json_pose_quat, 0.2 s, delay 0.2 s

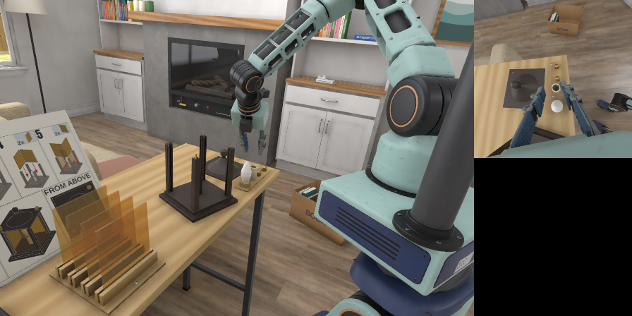R 499 32 932, 33 -40 -85, -77 -64 0, 40. Base. Camera -228 571 1277, 77 -51 -39, -52 -85 8
{"arm": {"position": [0.499, 0.032, 0.932], "rotation": [0.115, 0.872, -0.408, 0.246], "gripper": 0.040}, "base": [0.000, 0.000, 0.000]}

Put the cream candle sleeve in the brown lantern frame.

{"arm": {"position": [0.501, 0.026, 0.885]}}
